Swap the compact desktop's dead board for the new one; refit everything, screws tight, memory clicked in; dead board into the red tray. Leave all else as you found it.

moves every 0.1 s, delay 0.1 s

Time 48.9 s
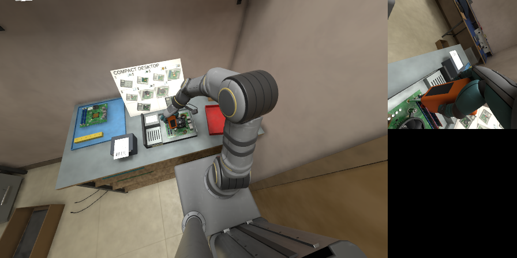C560 R467635346492598517411501455036t512513604i518562605m503562605e523542297

hold
hold
hold
hold
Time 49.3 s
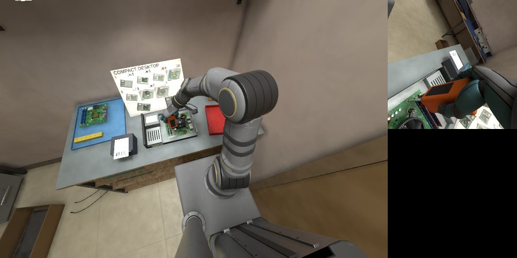C560 R467635346492598517411501455036t512513604i518562605m503562605e523542297

hold
hold
hold
hold
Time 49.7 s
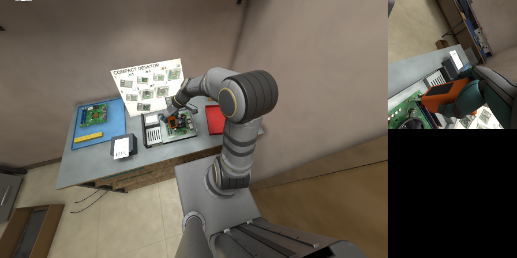C560 R467635346493598517411501455036t512513604i518562605m503562605e523542297

R501505501
hold
hold
hold
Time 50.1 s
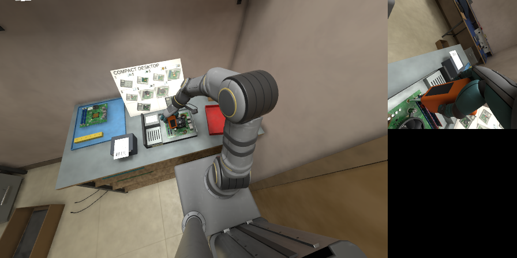C560 R467635346493598517411501455036t512513604i518562605m503562605e523542297

hold
hold
hold
R500503500
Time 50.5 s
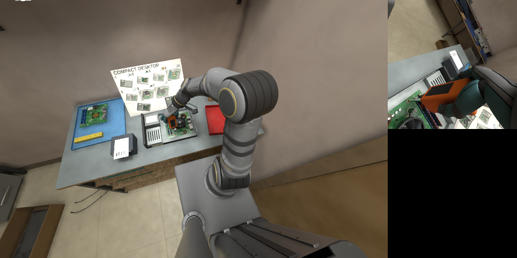C560 R467635346492598517411501455036t512513604i518562605m503562605e523542297

R500500500
R500499501
R501498501
R501497501
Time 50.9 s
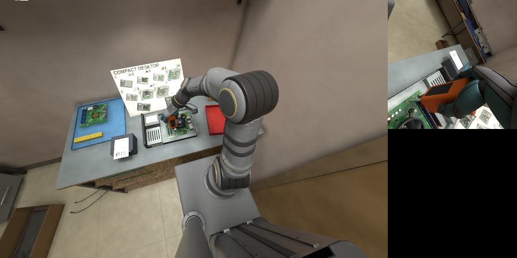C560 R467634346493598517411501455036t513513604i518562605m503562605e523542297

R501496500
R500495500
R500495500
R500496501
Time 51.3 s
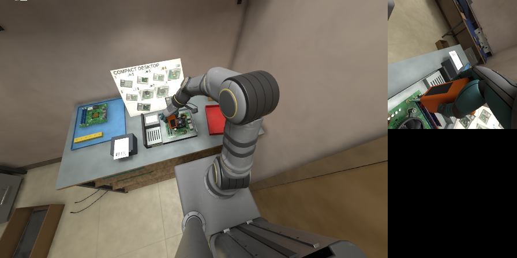C560 R467633346493598517411501455036t513513604i518562605m503562605e523542296

R501496501
R501496501
R501495500
R501495500
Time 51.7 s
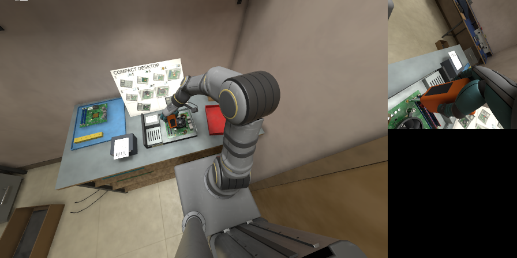C560 R467632346493598517411501455036t513513604i518562605m503562605e523542296

R501494500
hold
hold
hold
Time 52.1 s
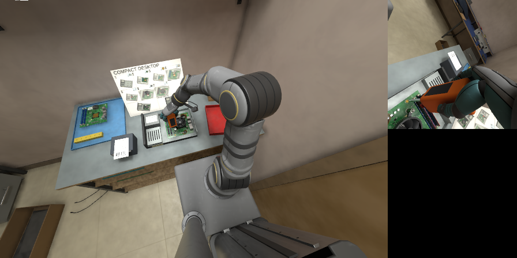C560 R467631346493598517411501455036t513513604i518562605m503562605e523542295

hold
R500490501t503526493i499485496m501492498
R501481501t503525494i499485497
R506473504t502524494i499486497
R514471508t501523495i499486497m500493498
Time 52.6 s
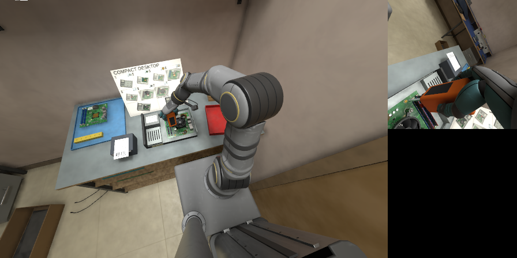C560 R467628346493598517411501455036t514514604i517563605m504563605e523541293

R526478515
R536487521501500501500t501522495
R543495525i500486497
R544499525502500501500t500522495
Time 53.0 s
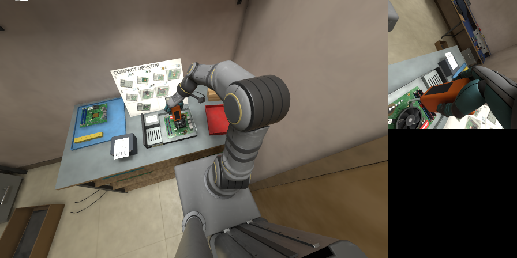C560 R476621351492598517411501455036t514514604i517563605m504563605e525540291

R533505518
R520509511
R508508504
hold
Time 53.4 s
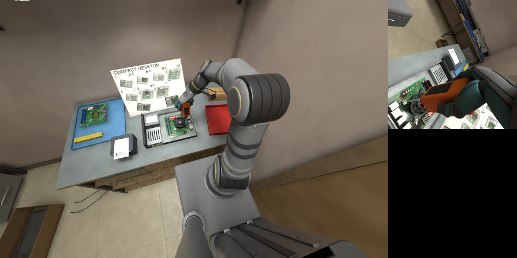C560 R486623357491598519411501455036t514514604i517563605m504563605e527541294

hold
hold
R501501501
R502503502
R502505502
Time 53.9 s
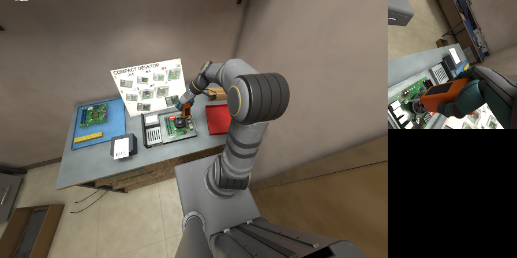C560 R486624357492598519411501455036t514514604i517563605m504563605e527542295

R501505501
R500505500t499521495i500487497
R500504500
hold
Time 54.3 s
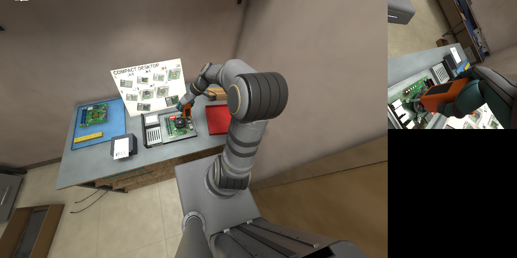C560 R486626358492598519411501455036t513514604i517563605m504563605e527542296

R501501500
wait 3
R500501501t502526493i499484496m500491498
R500503501t502527493i499483496
R500504501t502528493m501490498
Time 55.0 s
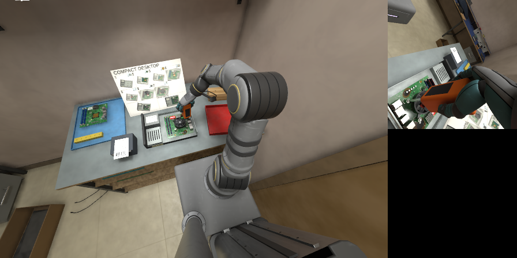C560 R486627358491598519411501455036t512514604i517563605m503563605e527542297

hold
R500505500
hold
hold
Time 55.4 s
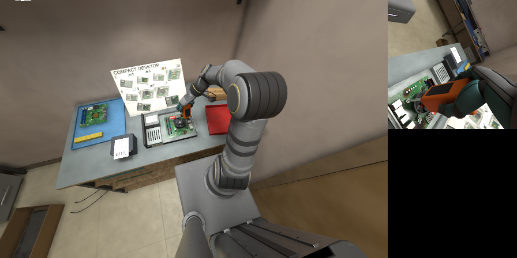C560 R486627358491598519411501455036t512514604i517563605m504563605e527542297

R501504501
R501505501
hold
hold
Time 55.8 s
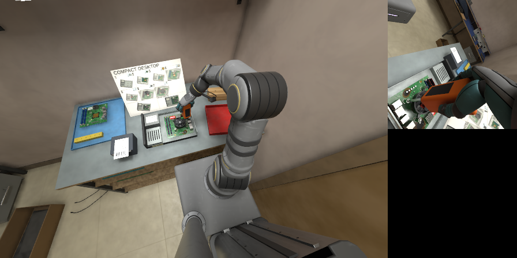C560 R486627358491598519411501455036t512514604i517563605m504563605e527542297

hold
hold
Rt504528492m500490497
hold
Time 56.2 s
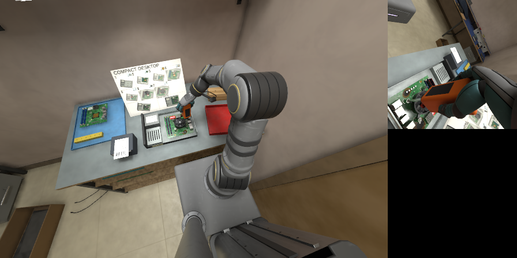C560 R486627358491598519411501455036t511514604i517563605m504563605e527542297

hold
hold
hold
R500505501
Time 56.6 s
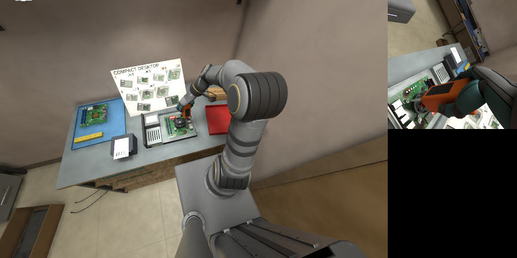C560 R486627358491598519411501455036t512514604i517563605m504563605e527542297

hold
hold
hold
hold
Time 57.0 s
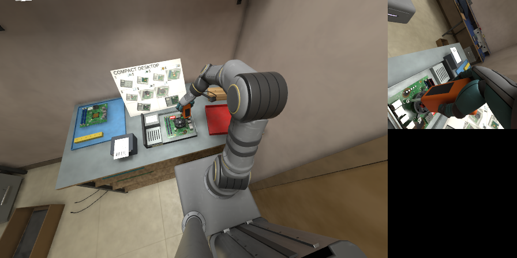C560 R486627358491598519411501455036t512514604i517563605m504563605e527542297

hold
hold
hold
hold
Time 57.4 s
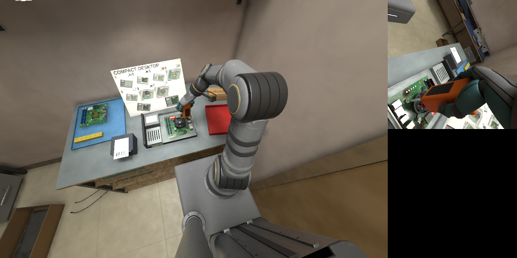C560 R486626358491598519411501455036t512514604i517563605m504563605e527542297

hold
R500505501
hold
hold
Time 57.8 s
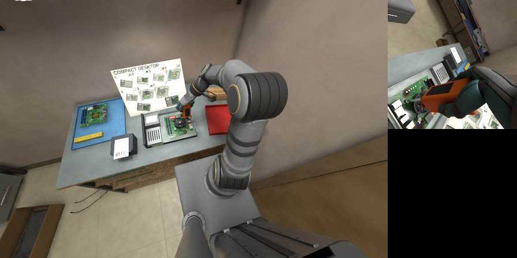C560 R486626358491598519411501455036t512514604i517563605m504563605e527542297

hold
R501506501
hold
hold
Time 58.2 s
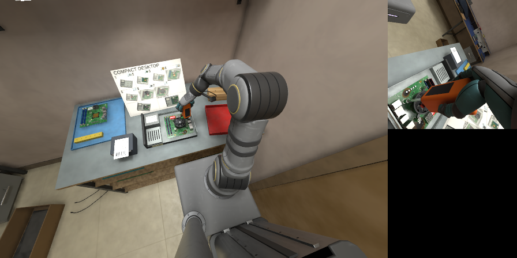C560 R486626358491598519411501455036t512514604i517563605m504563605e527542297

hold
hold
hold
hold
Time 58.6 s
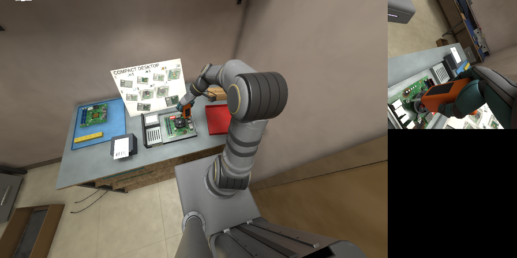C560 R486626358491598519411501455036t512514604i517563605m504563605e527542297

hold
hold
hold
hold
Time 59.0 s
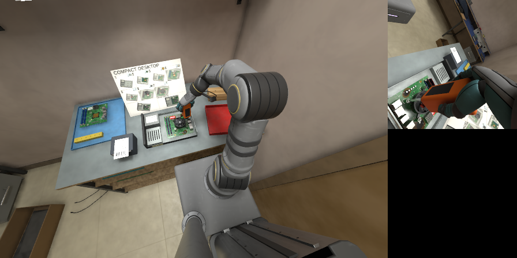C560 R486626358491598519411501455036t512514604i517563605m504563605e527542297

hold
hold
hold
hold
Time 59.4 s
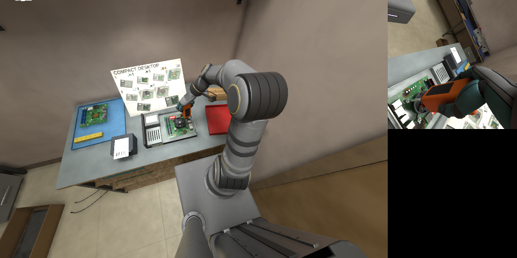C560 R486626358491598519411501455036t512514604i517563605m504563605e527542297

hold
hold
hold
hold
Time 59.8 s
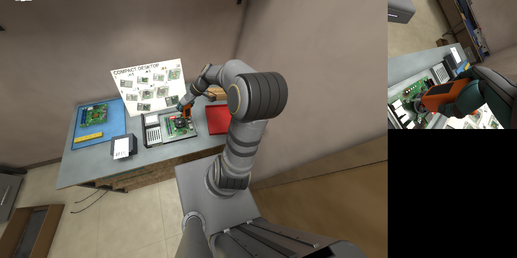C560 R486626358491598519411501455036t512514604i517563605m504563605e527542297

hold
hold
hold
hold
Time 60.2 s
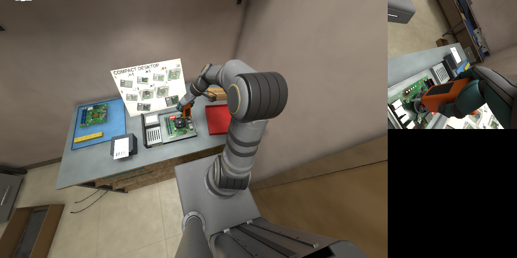C560 R486626358491598519411501455036t512514604i517563605m504563605e527542297

hold
hold
hold
hold
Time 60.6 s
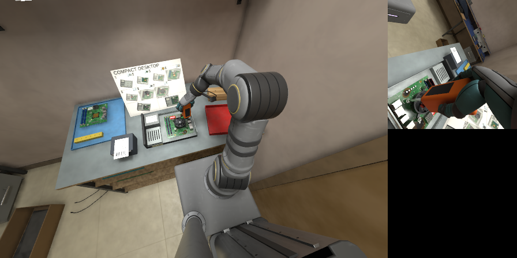C560 R486626358491598519411501455036t512514604i517563605m504563605e527542297

hold
hold
Rt504527493i501483496m500491498
hold
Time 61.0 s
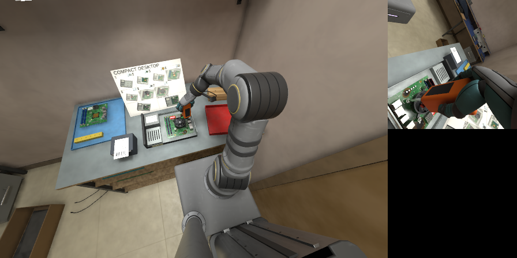C560 R486626358491598519411501455036t512514604i517563605m504563605e527542297

hold
hold
hold
hold
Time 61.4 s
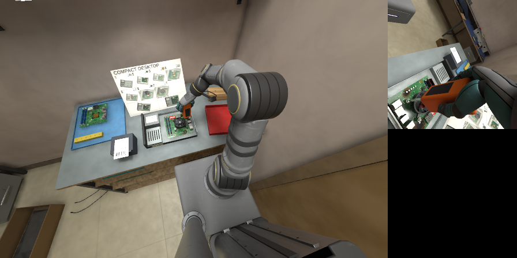C560 R486626358491598519411501455036t513514604i518563605m503563605e527542297

hold
hold
hold
hold
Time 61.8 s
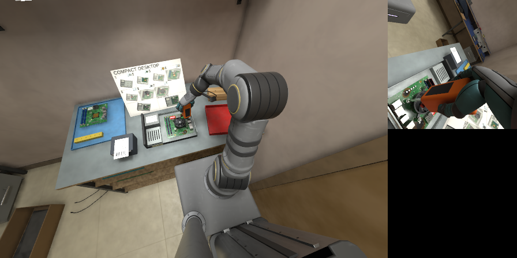C560 R486626358491598519411501455036t513514604i518563605m503563605e527542297

hold
hold
hold
hold
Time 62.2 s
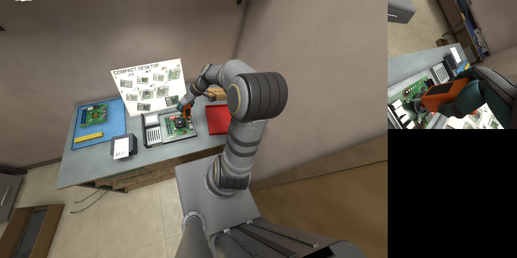C560 R486626358491598519411501455036t513514604i518563605m503563605e527542297

hold
hold
hold
hold
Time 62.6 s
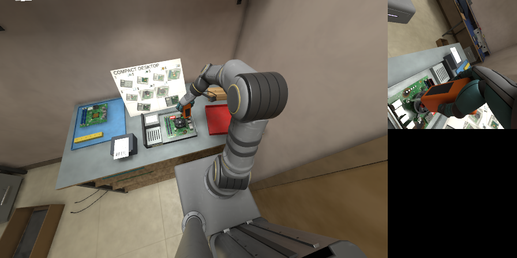C560 R486626358491598519411501455036t513514604i518563605m503563605e527542297

hold
hold
hold
hold
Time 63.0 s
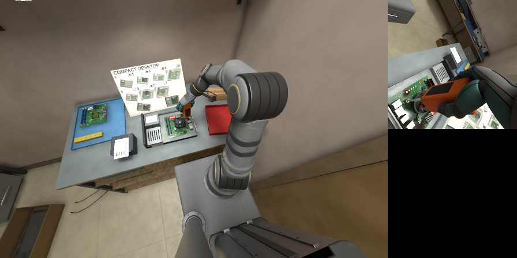C560 R486626358491598519411501455036t513514604i518563605m503563605e527542297

hold
hold
hold
hold
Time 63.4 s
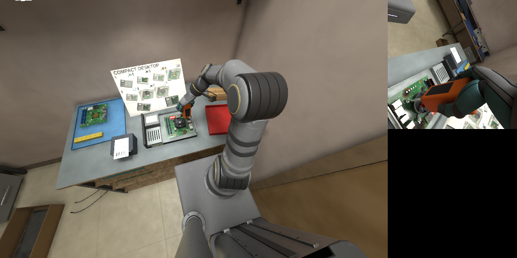C560 R486626358491598519411501455036t513514604i518563605m503563605e527542297

hold
hold
hold
hold
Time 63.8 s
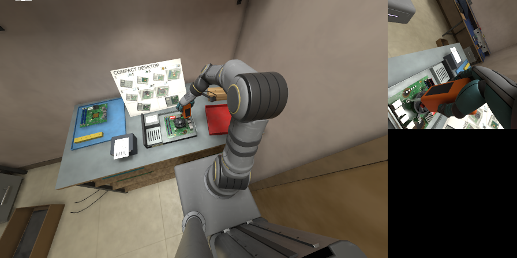C560 R486626358491598519411501455036t513514604i518563605m503563605e527542297

hold
hold
hold
hold
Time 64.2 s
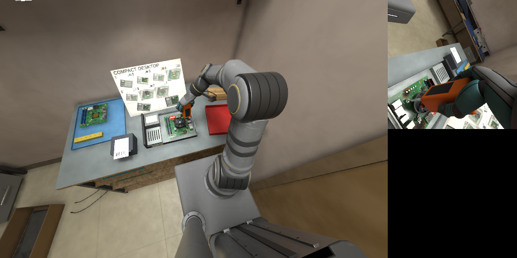C560 R486626358491598519411501455036t513514604i518563605m503563605e527542297

R500502501
R500498501
R500492501t504528493
R499486504
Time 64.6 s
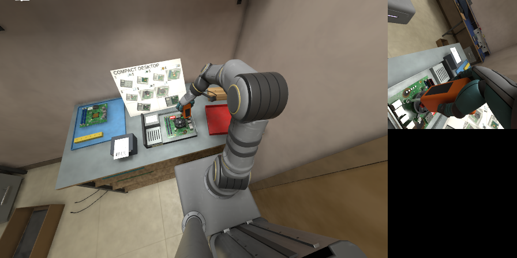C560 R486626358492598519411501455036t514514604i518563605m504563605e527542297

R496484516
R491485530501500499500
R487491543
R486496548501500499500
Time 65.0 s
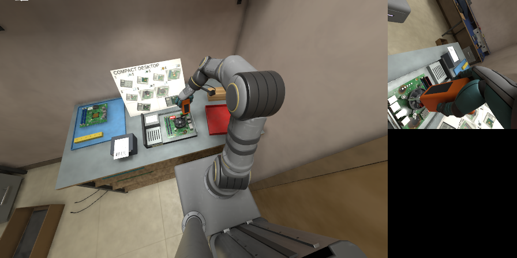C560 R485621364492598519411502455036t515514605i519563605m504563605e527543299

R489504537
R494509523
R498508509501500500500t501527492i499482495
R500504503
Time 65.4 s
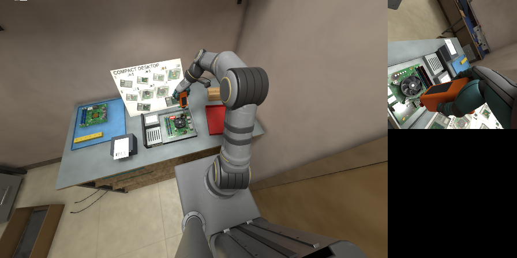C560 R481623375493598519411502455036t515514605i519563605m504563605e526548309

hold
hold
hold
R500501501
R500503502
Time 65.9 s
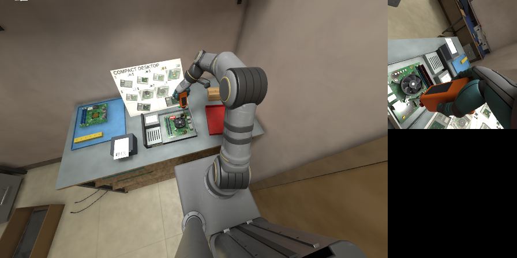C560 R481624375493598520411503455036t515514605i518563605m504563605e525549310

R500505502
R501505501t500527492
R501505500
R501504500
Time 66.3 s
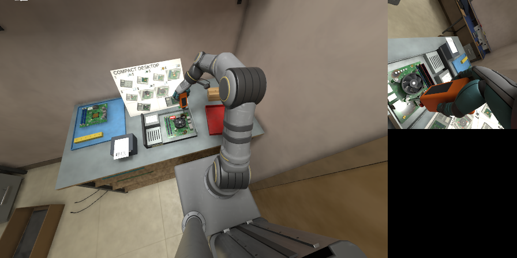C560 R481626376493598520411503455036t514514605i518563605m504563605e525549311

hold
hold
R501499500
R501495500
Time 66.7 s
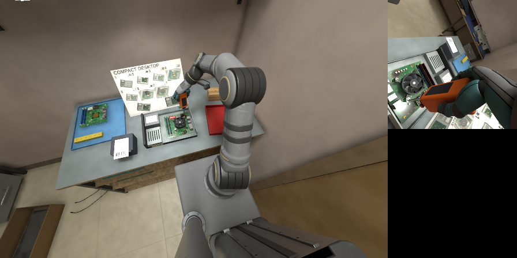C560 R481626376493598520411503455036t513514604i518563605m504563605e525550312

hold
R500495499
R500499499
R500502499
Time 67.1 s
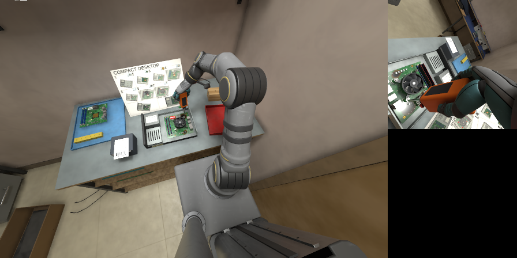C560 R481625376493598520411503455036t513514604i518563605m504563606e525549311

R500504500
R500504500
hold
hold
hold
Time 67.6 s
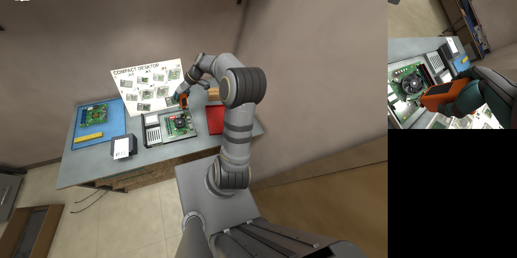C560 R481626375493598520411503455036t513514604i518563605m504563605e525549311

R501498500
R501495500
R500494500
R499495500
R499499500
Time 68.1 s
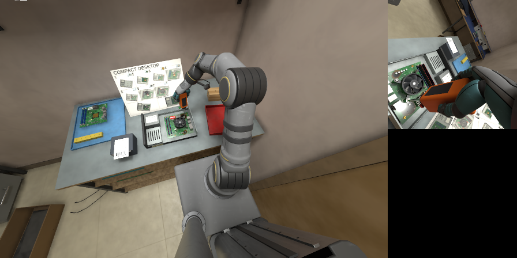C560 R481625375493598520411503455036t513514604i518563605m504563606e525549311

R500502500
R500504500
R500504500
hold
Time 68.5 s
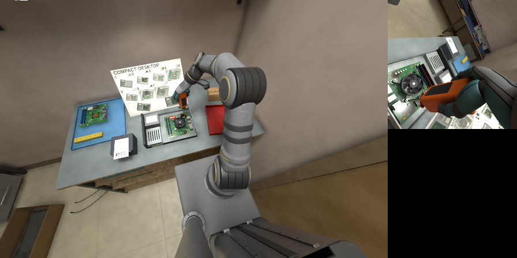C560 R480626375493598520411503455036t513514604i518563605m504563606e525549311

hold
R501500500
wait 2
R501501501
R501503501
R501504501
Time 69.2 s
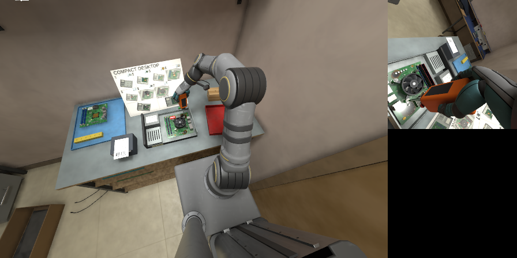C560 R480627375493598520411503455036t512514604i518563605m504563605e525550311

R501504500t504528492m500490497
R501504500
R501505500
R500505501
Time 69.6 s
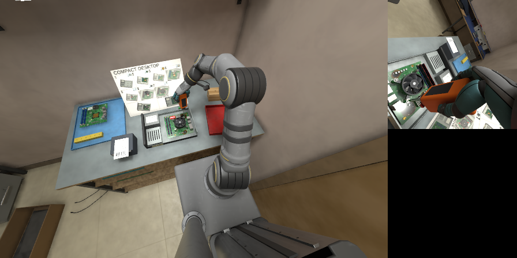C560 R480627375493598520411503455036t513514604i518562605m503563605e525550312

hold
hold
R501506501
hold
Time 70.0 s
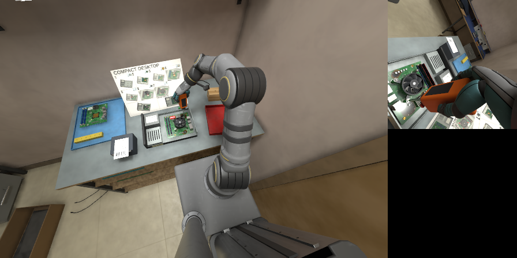C560 R480627376493598520411503455036t513514604i518562605m503562605e525550312

hold
R500506501
R500505501
hold
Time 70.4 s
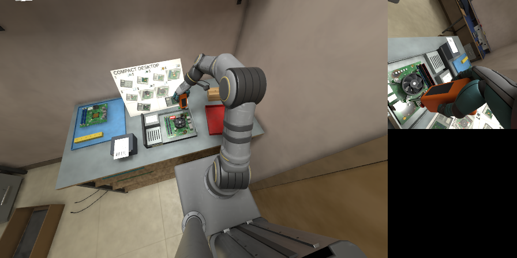C560 R480627376493598520411503455036t513514604i518562605m503562605e525550312

hold
hold
hold
hold
